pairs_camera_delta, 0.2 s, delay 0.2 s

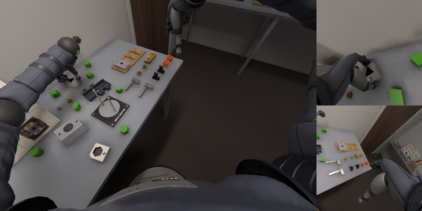R 49 -205 395, 0 55 84, -15 -83 54, 96, tips 15 -12 123, 21 106 124, 4 106 125, -13 107 122, -28 104 102. L -453 -133 665, 0 55 84, 100 0 0, 54, tips 15 -12 125, 24 -81 126, 6 -81 126, -10 -41 65, -22 -39 58. Base. Camera 505, 0 -55 -84

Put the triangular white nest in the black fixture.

R: position x=+0 y=+0 z=+0 | L: position x=+0 y=+2 z=-19 rotation rx=+0.0 ry=+1.0 rz=+1.5 grip=-17 thumb thumb_x=+2 thumb_y=-31 thumb_z=-7 index index_x=-1 index_y=+18 index_z=-3 middle middle_x=+0 middle_y=+17 middle_z=-4 ring ring_x=+0 ring_y=+0 ring_z=-4 little little_x=+1 little_y=-1 little_z=-4 | base forward=+0 left=+0 turn_left=+0.0
